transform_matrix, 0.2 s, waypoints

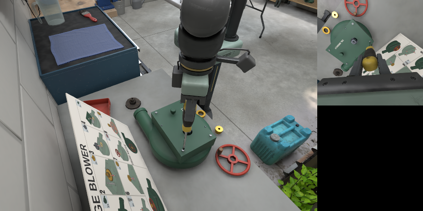R 501 542 294, 3 5 -100, 63 77 6, 32. Camera 704 757 629, -32 -59 -74, -87 50 -2
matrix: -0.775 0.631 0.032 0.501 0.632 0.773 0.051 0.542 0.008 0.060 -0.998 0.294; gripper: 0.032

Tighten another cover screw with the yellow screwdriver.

matrix: -0.982 0.184 0.037 0.501 0.186 0.981 0.050 0.542 -0.027 0.057 -0.998 0.294; gripper: 0.000
